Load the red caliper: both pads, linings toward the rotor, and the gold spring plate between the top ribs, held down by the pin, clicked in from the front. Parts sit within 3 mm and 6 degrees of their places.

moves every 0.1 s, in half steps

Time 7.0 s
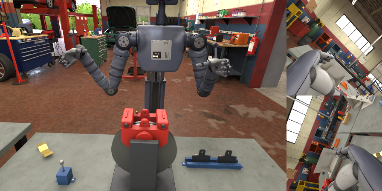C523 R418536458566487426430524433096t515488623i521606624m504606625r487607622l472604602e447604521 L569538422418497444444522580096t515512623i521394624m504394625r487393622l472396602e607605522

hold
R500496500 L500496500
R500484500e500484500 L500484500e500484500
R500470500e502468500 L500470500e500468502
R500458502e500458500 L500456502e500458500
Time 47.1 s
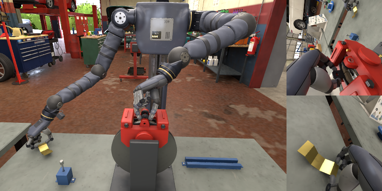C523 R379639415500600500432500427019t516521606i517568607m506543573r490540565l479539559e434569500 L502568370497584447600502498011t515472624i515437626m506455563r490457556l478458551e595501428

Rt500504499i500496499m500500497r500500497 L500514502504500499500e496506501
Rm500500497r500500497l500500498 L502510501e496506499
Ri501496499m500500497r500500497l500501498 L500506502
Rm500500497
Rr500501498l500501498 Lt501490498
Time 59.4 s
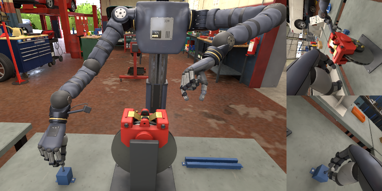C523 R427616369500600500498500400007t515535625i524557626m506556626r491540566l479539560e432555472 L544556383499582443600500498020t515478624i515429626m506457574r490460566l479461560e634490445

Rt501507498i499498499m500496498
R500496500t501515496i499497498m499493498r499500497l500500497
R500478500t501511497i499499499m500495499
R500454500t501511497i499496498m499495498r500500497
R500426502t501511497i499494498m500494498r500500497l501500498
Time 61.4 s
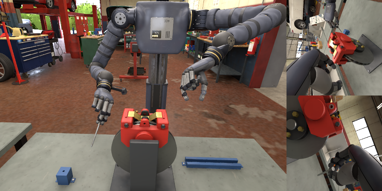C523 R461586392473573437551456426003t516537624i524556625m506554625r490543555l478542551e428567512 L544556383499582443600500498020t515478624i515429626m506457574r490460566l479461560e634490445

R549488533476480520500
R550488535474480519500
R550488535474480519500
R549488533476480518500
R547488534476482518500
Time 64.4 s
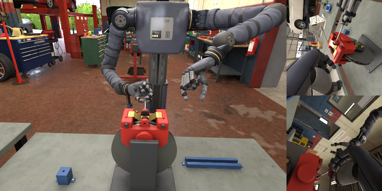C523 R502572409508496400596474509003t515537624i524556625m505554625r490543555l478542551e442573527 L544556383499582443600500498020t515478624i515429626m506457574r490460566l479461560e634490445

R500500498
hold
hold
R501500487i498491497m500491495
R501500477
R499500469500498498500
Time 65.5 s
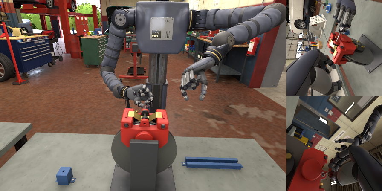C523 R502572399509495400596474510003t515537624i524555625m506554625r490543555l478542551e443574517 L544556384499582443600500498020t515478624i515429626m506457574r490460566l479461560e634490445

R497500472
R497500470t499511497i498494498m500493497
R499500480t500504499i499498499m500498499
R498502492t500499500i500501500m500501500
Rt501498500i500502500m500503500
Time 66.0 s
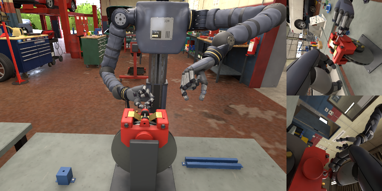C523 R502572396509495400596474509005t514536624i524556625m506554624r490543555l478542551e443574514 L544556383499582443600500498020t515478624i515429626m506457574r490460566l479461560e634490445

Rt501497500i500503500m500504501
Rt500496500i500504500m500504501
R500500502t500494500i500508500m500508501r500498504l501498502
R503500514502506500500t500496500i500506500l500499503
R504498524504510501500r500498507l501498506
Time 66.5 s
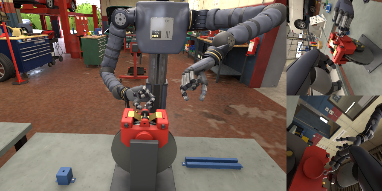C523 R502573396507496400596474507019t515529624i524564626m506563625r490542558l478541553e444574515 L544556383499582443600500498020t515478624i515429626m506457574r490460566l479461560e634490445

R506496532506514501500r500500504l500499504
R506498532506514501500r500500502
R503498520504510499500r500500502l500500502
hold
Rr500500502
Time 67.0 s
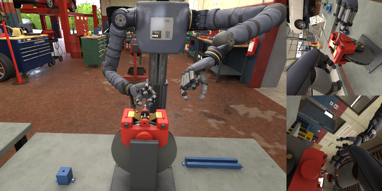C523 R503572402497500400596474497021t515529624i524565626m506564625r490541563l478540558e446574522 L544556383499582443600500498020t515478624i515429626m506457574r490460566l479461560e634490445

Rr500500502l500500502
R500500500t500504500i500495500m500495500r500499502l501499502
R502500500t500505500
R501500496500500498500t500505500i500494500m500495500
R501500494500500500500t500505500i500494500m500494500
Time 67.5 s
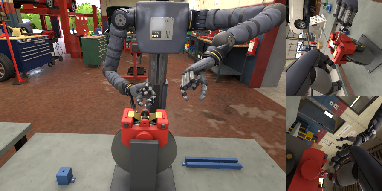C523 R503572402498500400596473498012t515533624i524560626m506560626r490540566l479539560e446574522 L544556383499582443600500498020t515478624i515429626m506457574r490460566l479461560e634490445

R499502494500500502500t500504500i500494500m500495500
R499502496t500505500i500494500m500494500
R499500496t500505500i500494500m500494500
Rt500505500
R500500498i499498499m500499499
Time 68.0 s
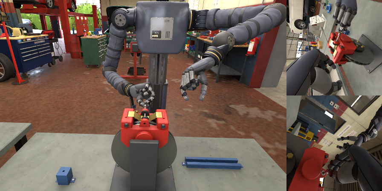C523 R503572400497500400597474497000t515540625i524552626m506551626r490540566l479539560e446574520 L544556383499582443600500498020t515478624i515429626m506457574r490460566l479461560e634490445

Rt500506498i499496498m500497498l500501499
R501500496t501511496i498494498m500495497r500500498l500500498
R501500485t501511496m500494498r500500497l501500497
R498500476t500503499i499498499m500498499r500500497l501500497
R497500470t501506498i499495498m500497499r500500497
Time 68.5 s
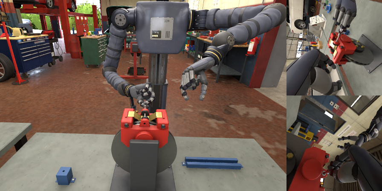C523 R503572399498500400597474498000t515542624i523550626m506549624r490540564l479539558e446575518 L544556384499582443600500498020t515478624i515429626m506457574r490460566l479461560e634490445

R497502464l500501498
R497502462t501509497m500497499r500501498
R497502462i499495498m499496499r500501498l500501498
R495502464t501511496i498494498
R496500466t501512496m499495499r500501498l500501498
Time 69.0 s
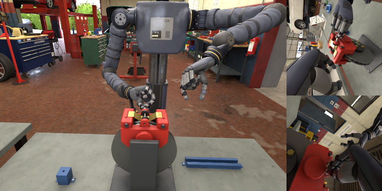C523 R503572392498500400596474498000t515542624i524549625m506548624r490541560l479540554e447575512 L544556384499582443600500498020t515478624i515429626m506457574r490460566l479461560e634490445

R497500472t501513495
Ri498494497m500496498
R496500491t501508497i499499499m500501500r500500501l501500501
R496498501t501497499i501509501m501510501r500500502l501498503
R499498502t500488501i500510500m500515502r500499507l500499503
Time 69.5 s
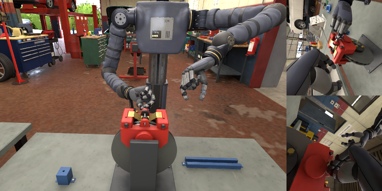C523 R503572392497500400596474497000t515542624i523551625m506550624r490541560l479540554e446575512 L544556383499582443600500498020t515478624i515429626m506457574r490460566l479461560e634490445

Rt500487501i502513500m500514502
Rt500489501i500510500m500510501l500500502
Rt500496500l500500502
R501500494m500501500
R498502484t500507500i500495500m500496500l500499502
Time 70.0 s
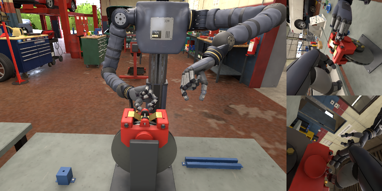C523 R503572392497500400597474498020t515529624i524564625m506565625r490540566l479540558e446575511 L544556383499582443600500498020t515478624i515429626m506457574r490460566l479461560e634490445

R498502482t500506500i500495500m500495500
R499500488t500506500i500495500m500495500
R501500494t500505500i500494500m500495500
R501502498t499500500m500495500
Ri500494500m500495500
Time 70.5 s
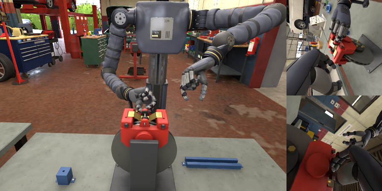C523 R502572388498500400596474498007t515535625i524557626m506558626r490540566l479539559e447575509 L544556383499582443600500498020t515478624i515429626m506457574r490460566l479461560e634490445

Ri500494500m500497500
Rt501510497i499497498m500498498r500500499
Rt502517495i498496497m500496497r500500497l501501498
Rt503522492i498494496m500494496
Rt502517494i499494497r500500497l501501497
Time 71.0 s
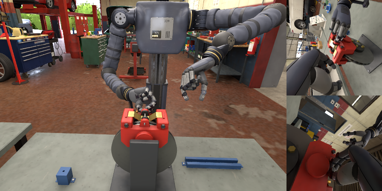C523 R503572388497500400597474497004t515536624i524555625m506557625r490541564l479539558e447575509 L544556383499582443600500498020t515478624i515429626m506457574r490460566l479461560e634490445

R500500502t502513496i499494498m499493497r500500497
R501500504t501512496l500500498
Rt501514496i498493498r500500497l500500498
Rt502516494i498492497m500492496l500500498
R501500504t502517494r499500497l500501498
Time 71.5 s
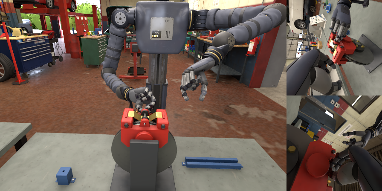C523 R502572388497500400597474497003t515537624i524555625m506556625r491540560l479540555e446575509 L544556383499582443600500498020t515478624i515429626m506457574r490460566l479461560e634490445

Rl500501498
Rt501513496i498494498m500494498r500500498
Rt500504499i499498499m500498499r501500500l500499500
R501500504500500498500t500499500i500501500m500501500r501500502l500499501
R500500502500500500500t500498500i500502500m500502500r500500502
Rt500497500i500503500m500503500
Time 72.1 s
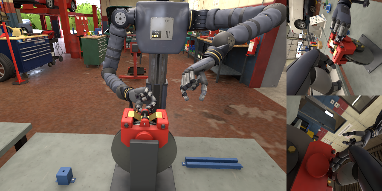C523 R502572389497500400597474497008t515535625i524557626m506559625r491540560l478540554e447575509 L544556383499582443600500498020t515478624i515429626m506457574r490460566l479461560e634490445

R500500502t500496500i500505500m500504500
R501500504t500494500i500509500m500507500r500500502l501500502
R501498520i500509500m500504500r500500504
R500498541t500497500i500505500l500500502
R489492564i500501500r499501503l500500502
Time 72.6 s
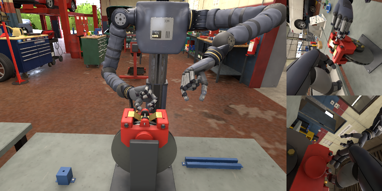C523 R502572395497501400596474497021t515529625i524566625m507564625r491540563l479540556e446575514 L544556383499582443600500498020t515478624i515429626m506457574r490460566l479461560e634490445

R476484580t500497500i500502500m500503500r499500502
R462474581t500492500i500507500m500508500r500500502l500500502
R453468569l500500502
R457472552r500500501
R469480534i500501500
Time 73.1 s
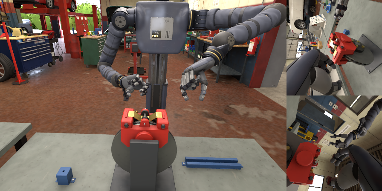C523 R492566413498501400597474498036t515521625i524573625m507572625r490540566l478540559e435569532 L544556383499582443600500498020t515478624i515429626m506457574r490460566l479461560e634490445

R483490516l500500501
R495496505
hold
hold
hold
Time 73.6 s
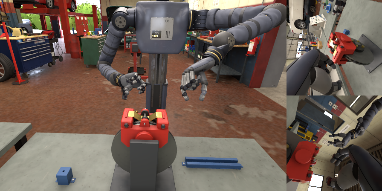C523 R491565414498500400597474498036t515521625i524573625m507572625r490540566l478540559e434567534 L544556383499582443600500498020t515478624i515429626m506457574r490460566l479461560e634490445

hold
hold
hold
hold
hold
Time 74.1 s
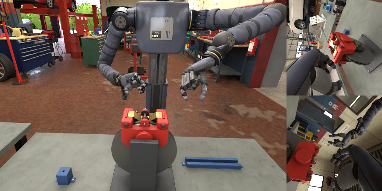C523 R491565414497500400597474497036t515521625i524573625m507572625r490540566l478540559e434567534 L544556383499582443600500498020t515478624i515429626m506457574r490460566l479461560e634490445

done
